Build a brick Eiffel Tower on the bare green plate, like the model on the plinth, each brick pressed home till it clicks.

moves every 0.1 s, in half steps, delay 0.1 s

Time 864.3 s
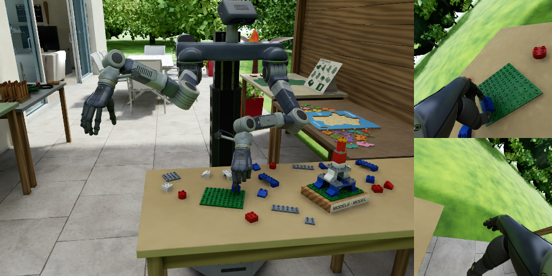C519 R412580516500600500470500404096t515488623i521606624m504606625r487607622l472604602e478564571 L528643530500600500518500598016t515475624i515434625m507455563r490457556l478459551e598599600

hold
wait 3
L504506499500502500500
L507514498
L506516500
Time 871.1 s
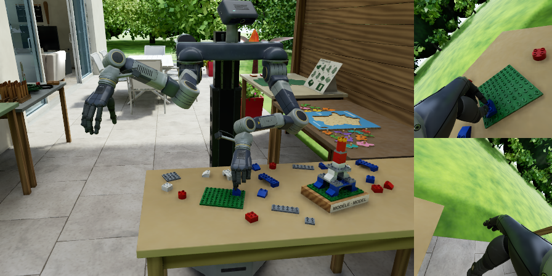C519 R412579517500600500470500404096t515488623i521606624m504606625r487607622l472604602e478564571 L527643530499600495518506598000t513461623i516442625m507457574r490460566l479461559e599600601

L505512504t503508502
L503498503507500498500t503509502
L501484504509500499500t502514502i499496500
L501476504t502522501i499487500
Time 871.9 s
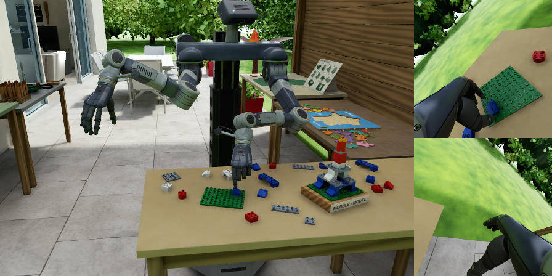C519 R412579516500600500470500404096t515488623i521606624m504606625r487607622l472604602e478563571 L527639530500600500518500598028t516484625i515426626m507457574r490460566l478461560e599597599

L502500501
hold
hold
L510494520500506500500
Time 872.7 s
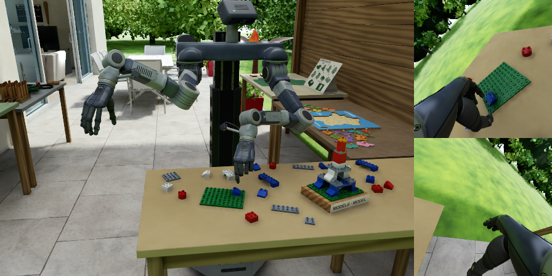C519 R412580516500600500471500404096t515488623i521606624m504606625r487607622l472604602e478564571 L533636541500600499533500594028t515483625i515424625m507457574r490460566l478461560e608602606

L538496585500534500500e564518554
L540498590502536501500e560518564
L540498590502536501500e556516569
L540498590501536498500e555510568
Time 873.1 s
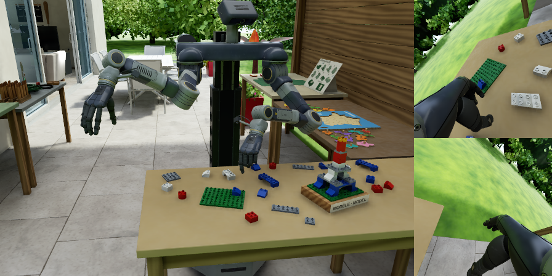C519 R412580516500600500470500404096t515488623i521606624m504606625r487607622l472604602e478564571 L541636559499600499556501583028t515483625i515424625m507457574r490460566l478461560e622606620

L538498590501536498500e552504569
L538500590503536499500e551496571
L539500588502536501500e551490571
L538502584502534501500
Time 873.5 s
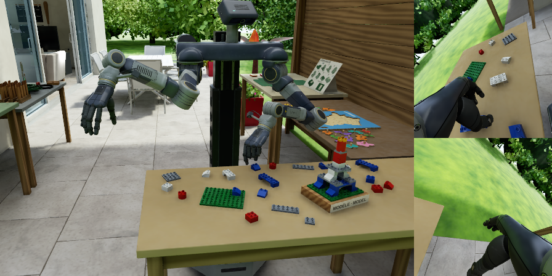C519 R412580516500600500471500404096t515488623i521606624m504606625r487607622l472604602e478564571 L549635578499600499576501565028t515483625i515424625m507457574r490460566l478461560e633606636

L534506573503530499500
L524516553501522498500
L516524533501514498500
L507520515
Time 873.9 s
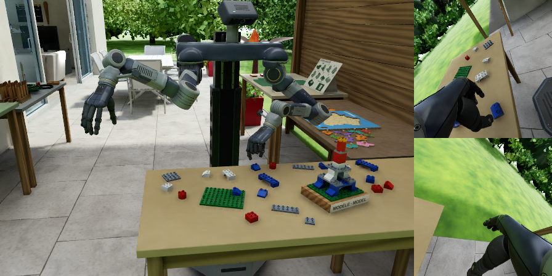C519 R412580516500600500470500404096t515488623i521606624m504606625r487607622l472604602e477564571 L555638590500600499586501551028t515483625i515424625m507457574r490460566l478461560e639603647

L502512505
L501506503
hold
hold
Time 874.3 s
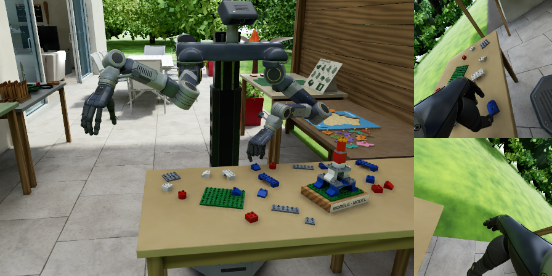C519 R412580516500600500470500404096t515488623i521606624m504606625r487607622l472604602e477564571 L555640591500600500586500551028t515483625i515424625m507457574r490460566l478461560e640603648

L499500502
hold
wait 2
L501514498
L501526496
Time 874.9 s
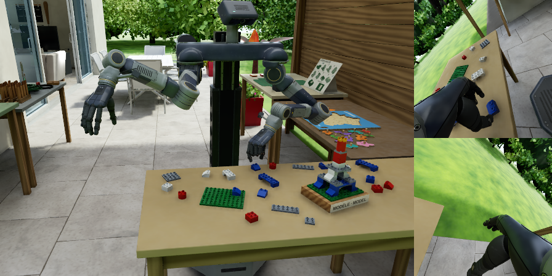C519 R412580516500600500470500404096t515488623i521606624m504606625r487607622l472604602e477564571 L555641590500600500586500551028t515483625i515424625m507457574r490460566l478461560e639603648

L501530498
L500528500t500495500i500505500
L499522502t500491500i500509500
L499514502t500494499i501505499l500500499
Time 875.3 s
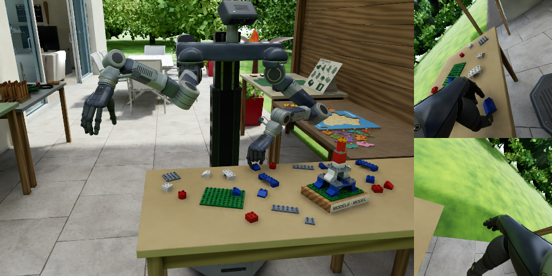C519 R412580516500600500470500404096t515488623i521606624m504606625r487607622l472604602e477564571 L555647590500600500586500551022t515479625i515428626m507457574r490460566l478461560e639605650

L501508503t500498500i500503500l501500500
L501504503t500496500i500505500
Lt500496499i500505499
Lt500491498i501510498m500500497r500500498l500500498
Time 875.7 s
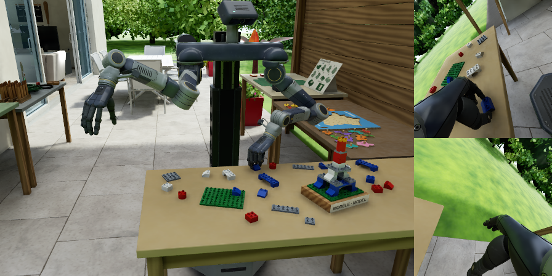C519 R412580516500600500470500404096t515488623i521606624m504606625r487607622l472604602e477564571 L555649590500600500586500551016t515475625i515432626m507457574r490460566l479461560e638605650

Lt501487496i502513496r500500497
Lm500500497l501500497
Lt501486497i502513497m500500497r500500497l501499497
Lm500500497r500500497
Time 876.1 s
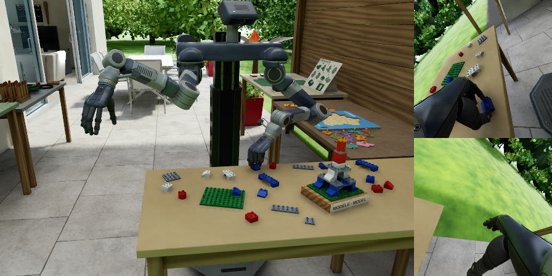C519 R412580516500600500470500404096t515488623i521606624m504606625r487607622l472604602e477564571 L555649590500600500586500551015t515474624i515433625m507457570r490460563l479461556e638605650

L499496502m500500497r500500497l500500498
L499480502m500500497r500500497l500500498
L501460498
L493446483500496500500i501514496m500500497r500499497l500499498
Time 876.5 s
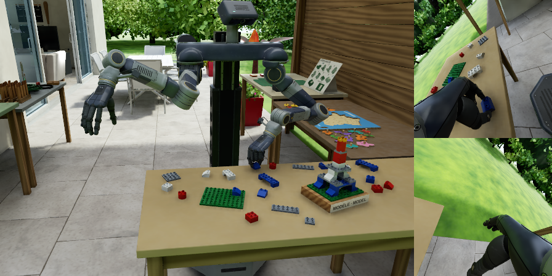C519 R412580516500600500470500404096t515488623i521606624m504606625r487607622l472604602e477564571 L555646590500600500586500551015t515474624i516433625m507456567r491460560l479460554e639605650

L485444465500488500500
L475460438500478500500
L466480416500472500500m500499498r499499499l500499499
L463490406499470502500e454502414
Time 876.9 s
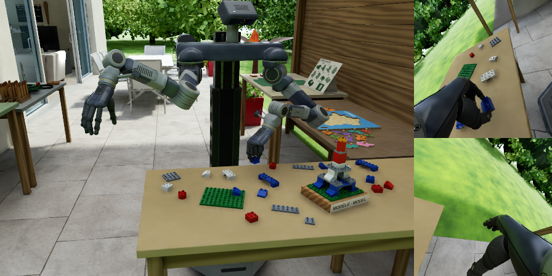C519 R412580516500600500470500404096t515488623i521606624m504606625r487607622l472604602e478564571 L551636579500600500579500561015t515474624i515433625m507456564r491459557l479460552e635605639

L463494406499468502500e455492416
L463494406498468499500m500499499r500499499l500499499
L463492406498468499500
L464492405497468501500
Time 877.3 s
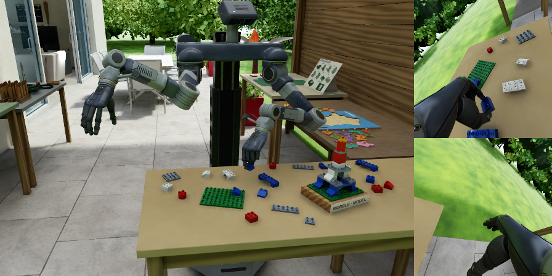C519 R412580516500600500470500404096t515488623i521606624m504606625r487607622l472604602e478564571 L541634556500600501561499579016t515474624i515433625m507455563r490458556l478458551e622603616

L464492403497468501500
L466494405498468499500e441466433
L466496405498468499500e438462436
L466502403496468499500e431464444
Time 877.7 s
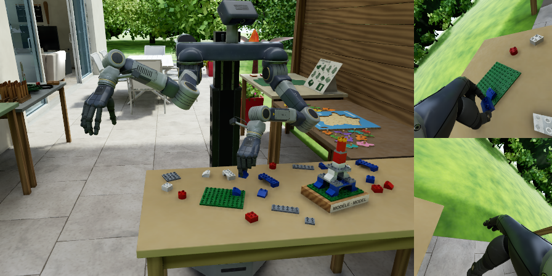C519 R412580516500600500470500404096t515488623i521606624m504606625r487607622l472604602e478564571 L533633535500600501540499591016t515474624i515433625m507455562r490458556l478458551e608597602

L466508405498470499500e424466450
L469516415497472501500e424468458
L475524427496476501500
L488532456496484499500
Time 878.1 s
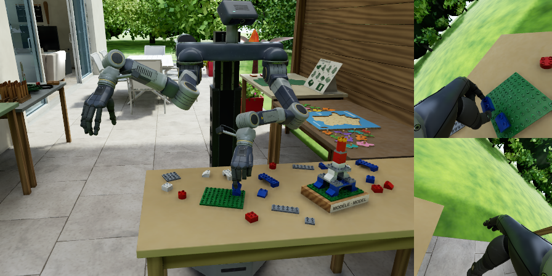C519 R412580516500600500470500404096t515488623i521606624m504606625r487607622l472604602e478564571 L525637517500600501521499598016t515474624i515433625m507455562r490458556l478458551e592590593

L500536483
L506526496
L504512499
L502504501
